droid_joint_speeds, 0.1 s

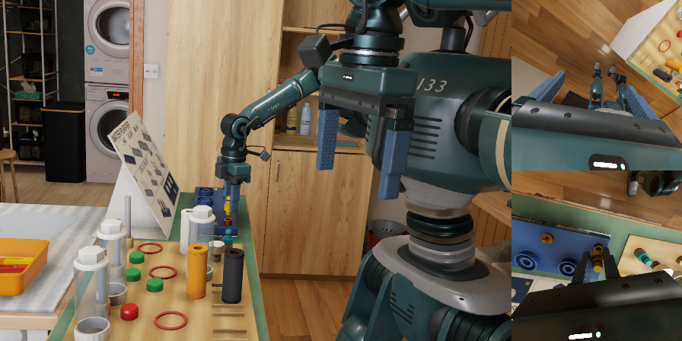R joints 76 115 -106 122 -101 62 4, 200 -501 86, 0 0 -100, -6 100 0, 22. L joints 140 50 -116 117 123 -90 59, 362 207 374, 0 0 -100, 0 -100 0, 110. Torso joints 480. Base. Camera 713 658 515, -43 -87 -25, -90 43 7

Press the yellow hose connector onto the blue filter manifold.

[-0.03, -0.08, -0.09, -0.02, -0.06, -0.10, 0.08, 0.89, 0.00, -0.01, 0.00, -0.01, 0.00, 0.00, 0.00, 0.00, 0.000, 0.000, 0.000, 0.00]
